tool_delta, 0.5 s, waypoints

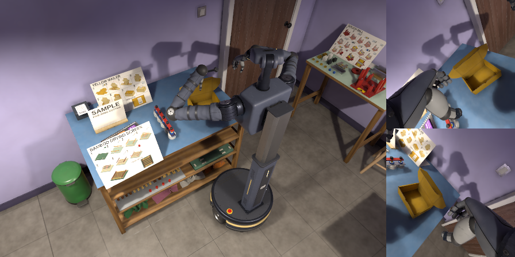R 324 1197 1675, 0 100 0, -73 0 69, 40, tips 15 19 125, 21 74 125, 4 74 125, -12 75 122, -27 77 109. L 36 1196 1495, -1 100 0, 28 0 -96, 69, tips 15 -5 124, 20 -89 125, 4 -89 125, -13 -90 122, -27 -89 109. Base. Camera 2397, 0 74 67, 100 0 0

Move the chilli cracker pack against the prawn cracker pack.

R501500499t500500500i500500500m500500500l500500500 L500500500t500501500i500500500m500499501r500501500l499497499 B465499552
